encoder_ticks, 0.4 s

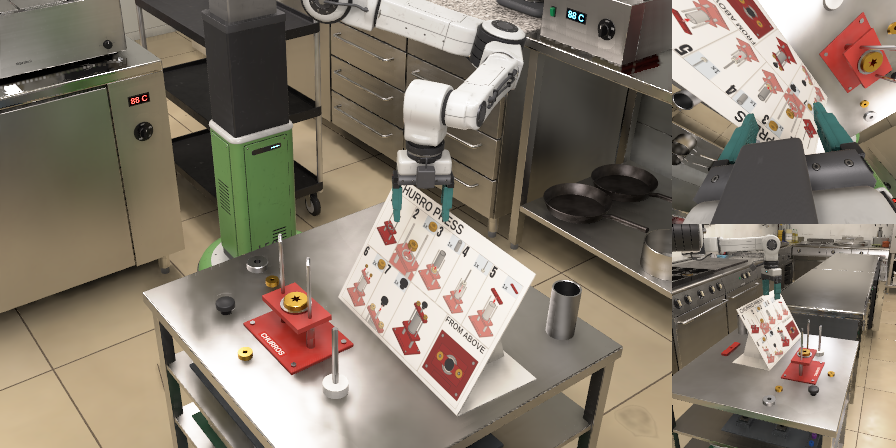R joints -40 78 90 99 -79 -92 -27, 776 -95 1112, 0 -1 -100, -54 -84 1, 80. Torso joints 606. Base. Camera 1837 -976 1949, -71 46 -53, 55 83 -1
1595,2937,3068,3179,1153,1000,1744,80,606,0,0,2048

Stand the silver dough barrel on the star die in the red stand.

1549,2954,3066,3117,1142,1010,1842,80,606,0,0,2048
